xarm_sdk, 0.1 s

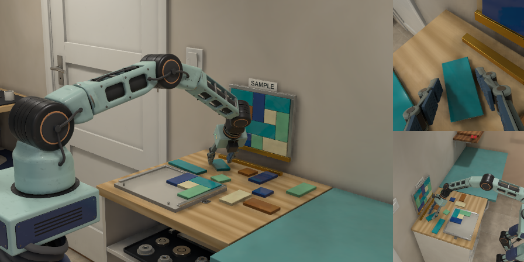R 798 112 32, 38 55 -74, 83 -56 0, 58. Base. Camera -573 -982 640, 72 63 -28, 66 -75 2
arm.set_servo_cartesian([798.5, 111.6, 32.5, 179.9, -42.0, 55.9])
arm.set_gripper_position(354)
base.move(0.0, 0.0, 0.0)

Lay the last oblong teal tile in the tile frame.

arm.set_servo_cartesian([798.5, 111.6, 26.4, 179.8, -42.1, 55.9])
